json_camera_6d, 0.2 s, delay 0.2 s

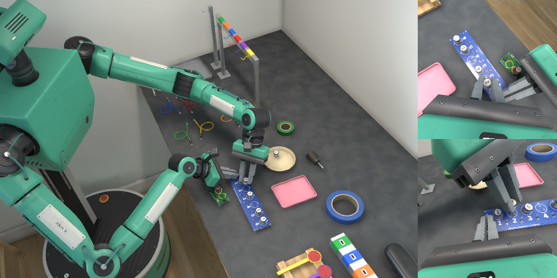R 84 121 1416, 80 18 57, 33 66 -67, 4. L 122 131 1363, -12 93 34, -89 -25 37, 19. Camera 1146, -11 -68 -73
{"right": {"position": [0.084, 0.121, 1.416], "rotation": [0.498, -0.726, -0.475, 0.326, 0.664, -0.673], "gripper": 0.004}, "left": {"position": [0.122, 0.131, 1.363], "rotation": [-0.432, 0.255, -0.865, -0.894, -0.249, 0.373], "gripper": 0.019}}

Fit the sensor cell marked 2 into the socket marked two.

{"right": {"position": [0.084, 0.121, 1.416], "rotation": [0.497, -0.726, -0.475, 0.325, 0.664, -0.674], "gripper": 0.000}, "left": {"position": [0.121, 0.141, 1.366], "rotation": [-0.433, 0.256, -0.864, -0.894, -0.246, 0.375], "gripper": 0.000}}
